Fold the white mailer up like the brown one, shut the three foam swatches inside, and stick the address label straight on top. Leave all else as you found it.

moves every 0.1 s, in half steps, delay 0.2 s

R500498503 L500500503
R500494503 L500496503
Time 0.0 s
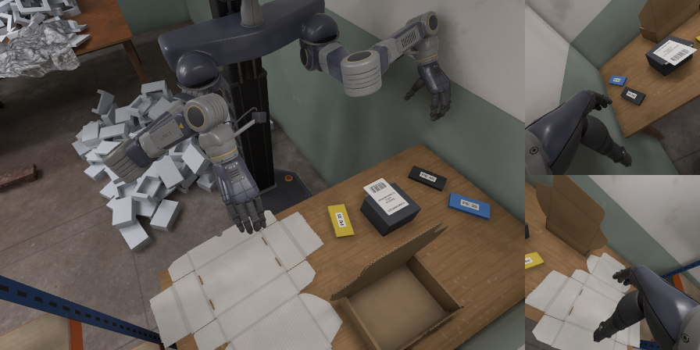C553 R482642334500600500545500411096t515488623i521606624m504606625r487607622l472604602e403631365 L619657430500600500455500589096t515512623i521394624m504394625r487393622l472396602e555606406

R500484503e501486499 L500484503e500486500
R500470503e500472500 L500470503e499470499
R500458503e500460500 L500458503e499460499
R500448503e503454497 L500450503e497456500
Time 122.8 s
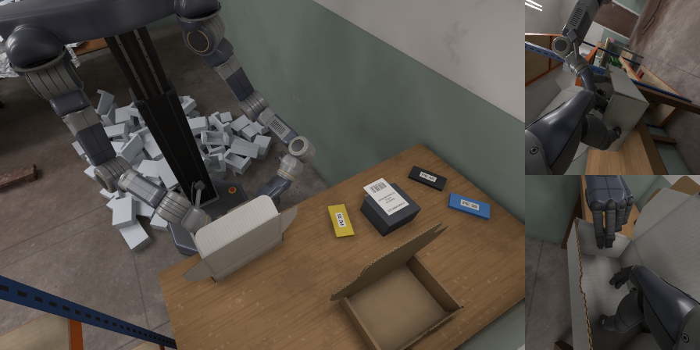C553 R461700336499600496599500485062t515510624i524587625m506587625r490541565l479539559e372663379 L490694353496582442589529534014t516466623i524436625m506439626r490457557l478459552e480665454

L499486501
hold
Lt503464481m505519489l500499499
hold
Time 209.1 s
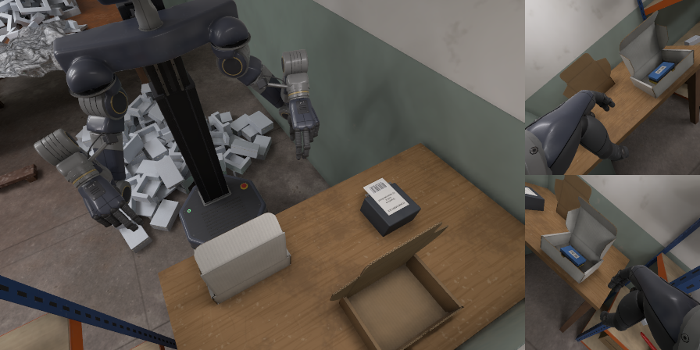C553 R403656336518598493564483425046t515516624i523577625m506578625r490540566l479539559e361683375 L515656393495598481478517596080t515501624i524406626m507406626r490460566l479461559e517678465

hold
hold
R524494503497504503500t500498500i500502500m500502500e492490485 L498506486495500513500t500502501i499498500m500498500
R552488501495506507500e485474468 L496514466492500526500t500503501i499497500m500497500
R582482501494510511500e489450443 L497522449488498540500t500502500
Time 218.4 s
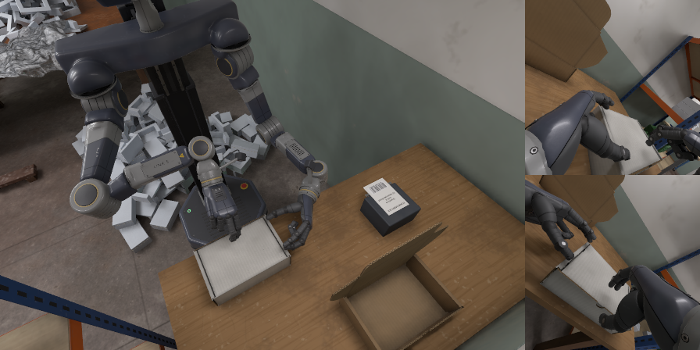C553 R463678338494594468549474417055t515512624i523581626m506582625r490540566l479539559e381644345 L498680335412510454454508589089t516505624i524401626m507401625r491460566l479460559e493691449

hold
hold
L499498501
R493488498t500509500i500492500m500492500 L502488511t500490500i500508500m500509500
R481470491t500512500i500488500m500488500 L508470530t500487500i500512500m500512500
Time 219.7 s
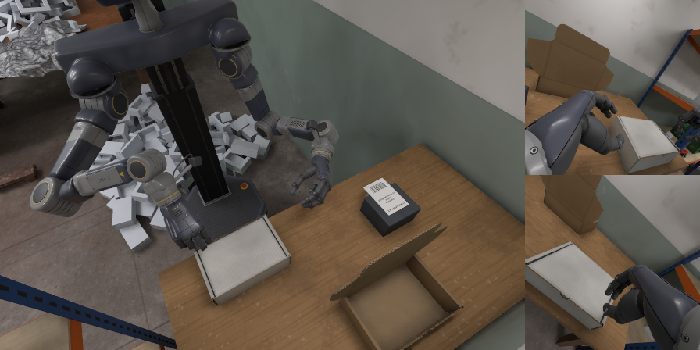C553 R447668323511599493560488421011t515533624i523559625m506558626r490540566l479539559e350646349 L517669357429540442447523581039t515480624i524425626m506426625r491460566l479460559e492692458

R445492445534478480500t500509498i500498499m500496499r500500499l500500499 L577498568504478442500i500504500
R455494457526482484500t501514496i499496498m499494498r500500497l500500497 L576500566504478445500t500501500i501500500m500499500r500500501e489504521
R473496473518488490500t500500501i500500501m500500501r500500501l500500501 L576502566504476445500t500495499i500503499m500502499r500500499l500500499e483506520
R489496491t500498501i500501501m500500501r500500501l500500501 L577504568504476442500t500499500i500501500m500501500r500499500l500501500
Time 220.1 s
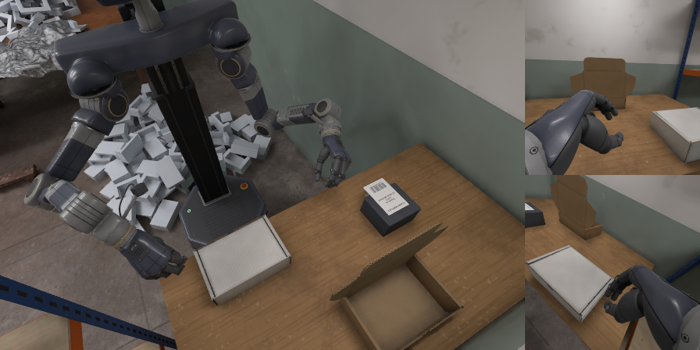C553 R434666310525594523571498429005t515536623i523557625m506557625r490540566l479539559e341650354 L536670372464566434447544573032t515477624i524430626m506430625r490460566l479461560e491693462

R499498501t500498501i500500501m500500501r500501498l500501498 L578506562503476443500t500498500i500502500
Rt500497501i500501500m500502500r500500501l500500501 L578512556500476443500t500495500i499503500m500503500r500500498l501500498
L571528530491480449500t500500501i500499500m500499500r500500501l501500500
Rr500500502l500500502 L560548494478486458500m500499500r500500501
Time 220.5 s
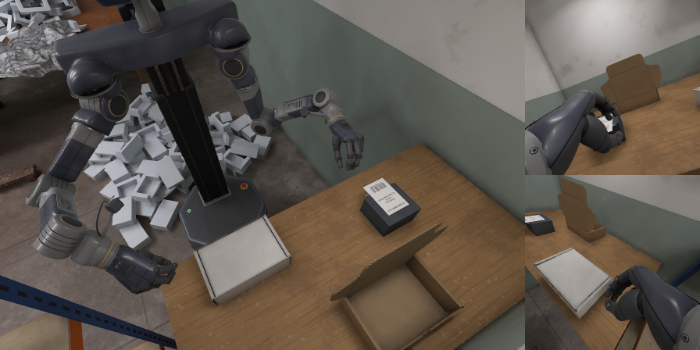C553 R431665307528591532575500433000t515540623i523556625m506555625r490540565l478539558e342650354 L554671385506574433457563565029t515475624i524431625m506431625r490459566l478461560e486695466

Rl500500501 L547560471472490469500l500500501
L534554466476494479500
L520538474482498486500
L508516488
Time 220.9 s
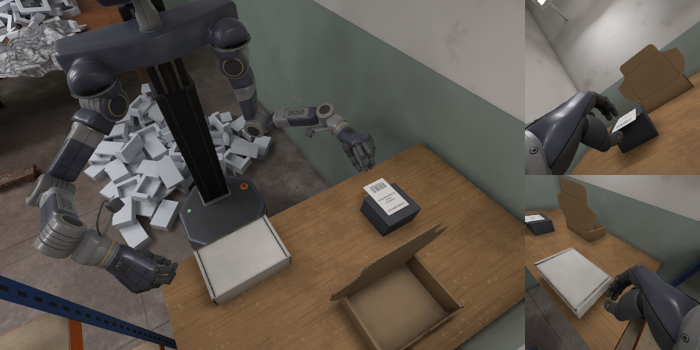C553 R431665307528591531574500433005t515537624i523557625m506557625r490540566l478539559e342650354 L569680386535558427473581551029t515475625i524431625m506431625r490459566l479461560e479696465

hold
hold
hold
L503498492
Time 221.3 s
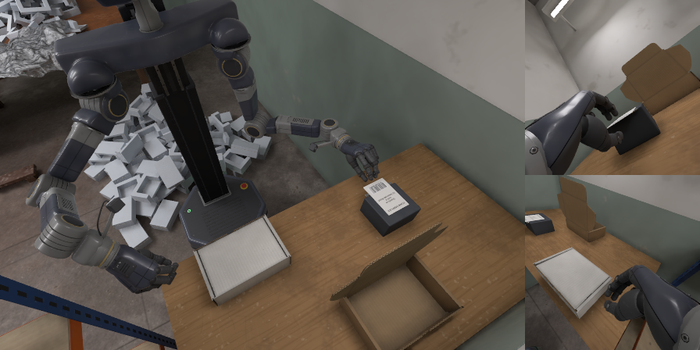C553 R431665307528591531574500433005t515537624i523557625m506557625r490540566l478539560e342650354 L572685382539550423477587544029t515475625i524430625m506431625r490459566l479461560e479696464

L509498481
L511498476
L514498477
L512498478
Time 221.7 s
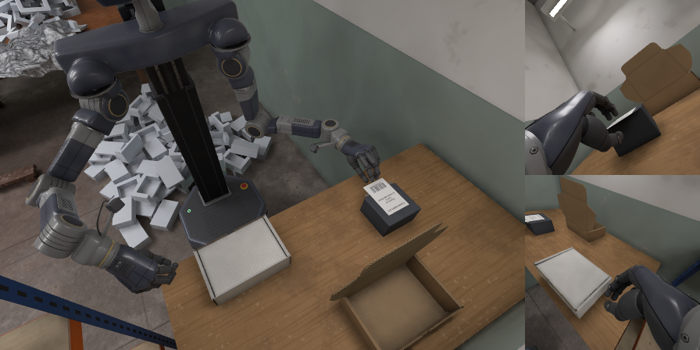C553 R431665307528591531574500433005t515537624i523557625m506557625r490540566l478539560e342650354 L573685380539550423478587545029t515475625i524430625m506431625r490459566l479461560e481696464

L509496483
L505498490
L500498497
hold
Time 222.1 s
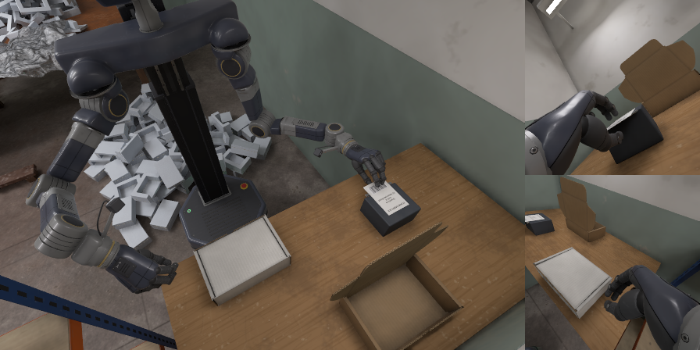C553 R431666307528591531574500433005t515537624i523557625m506557625r490540566l478539560e342650354 L576684375539550423478587545029t515475625i524430625m506431625r490459566l479461560e485695463

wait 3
L500500503
hold
hold
L500498503
hold
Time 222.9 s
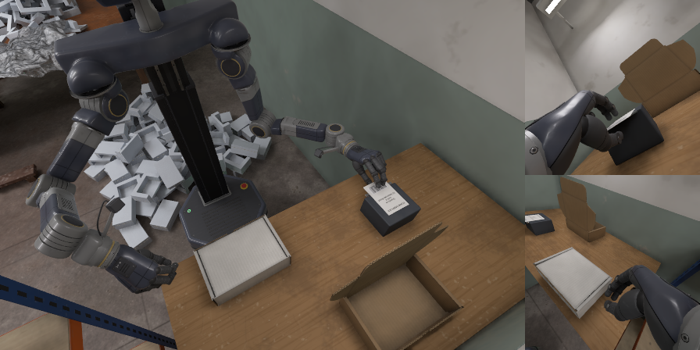C553 R431665307528591531574500433005t515537624i523557625m506557625r490540566l478539560e342650354 L576685374539550423478587545029t515475625i524430625m506431625r490459566l479461560e486695462

hold
Lt500493499i500505500m500504500
hold
Lt500494500i500505500m500504500
Lt500497500i500505500m500504500
Lt500497500i500505500m500504500
Lt500496500i500505500m500504500
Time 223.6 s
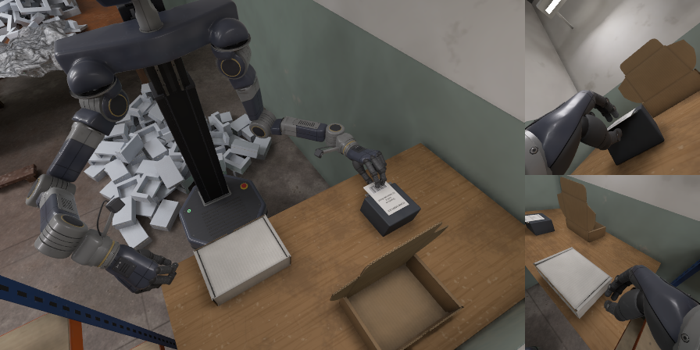C553 R431665307528591531574500433005t515537624i523557625m506557625r490540566l478539560e342650354 L576684374539550423478587545019t515469624i524435625m506434625r490459566l479461560e486695462

Li500505500m500504500
Lt500496500i500505500m500504500
Lt500496500i500505500m500504500
Lt500496500i500505500m500505500
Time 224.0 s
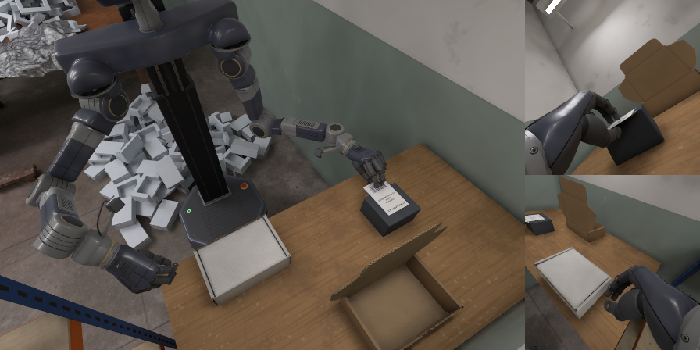C553 R431665307528591531574500433005t515537624i523557625m506557625r490540566l478539560e342650354 L576684374539550423478587545010t515465624i524441625m506439625r490459566l479461560e486695462

Lt500496500i500506500m500505500
Lt500495500i500501500m500505500
Lt500496500i499500499m500502500
Lt500494498i498505498m500501499r500500499
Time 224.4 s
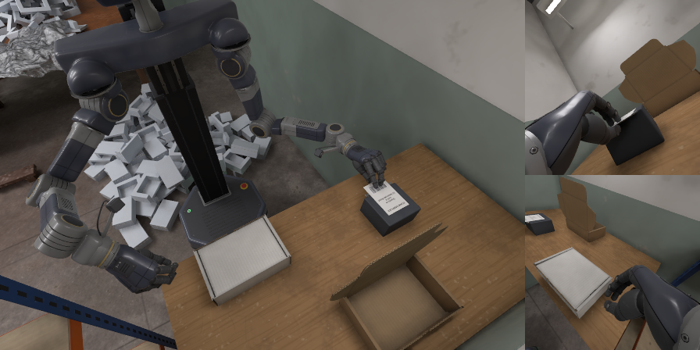C553 R431665307528591531574500433005t515537624i523557625m506557625r490540566l478539560e342650354 L576684375539550423478587545002t515462625i525445626m506445625r490459566l479461560e486695462

Lt501491496i498508497m500504497r500500497l500500498
Lt501489495i498510497m500506496l501500497
Lr500500497
Lr500500497l501499497
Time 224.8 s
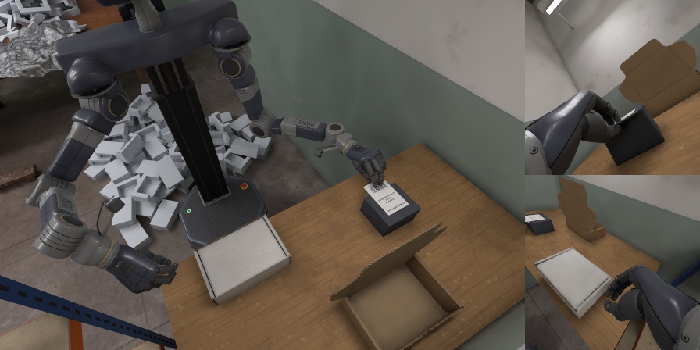C553 R431666307528591531574500433005t515537624i523557625m506557625r490540566l478539560e342650354 L576684375539550423478587544000t515460625i524446626m506445625r490459565l479461559e486695462

Li498508497m499505498r500500497
Lr500500497l500500498
Lr500500497l500500498
hold
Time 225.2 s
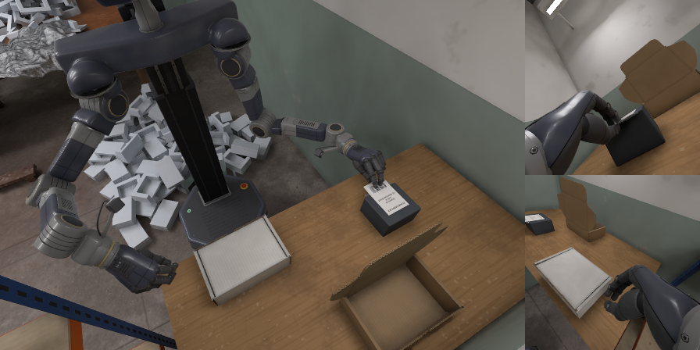C553 R431665307528591531574500433005t515537624i523557625m506557625r490540566l478539560e342650354 L576684374539550423478587544000t515460624i524447626m506446624r490460561l479460555e486695462

Lm500504498r500499497l500499498
hold
hold
Lr500499499l500499499
